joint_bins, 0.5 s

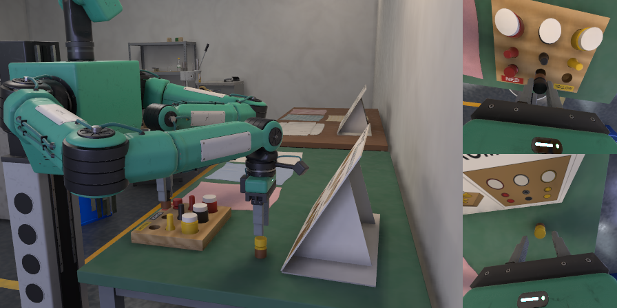R joints 80 37 -85 98 -98 90 -120, 603 -165 877, 0 0 -100, 0 -100 0, 50. L joints 79 8 -89 126 80 -96 117, 314 -51 891, 0 1 -100, -1 -100 -1, 26. Torso joints 584. Base. Camera 803 -1067 1250, -28 94 -22, 96 28 -2

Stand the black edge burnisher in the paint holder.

128 128 128 128 128 128 128 116 123 128 121 126 119 132 126 50 128 128 128 128
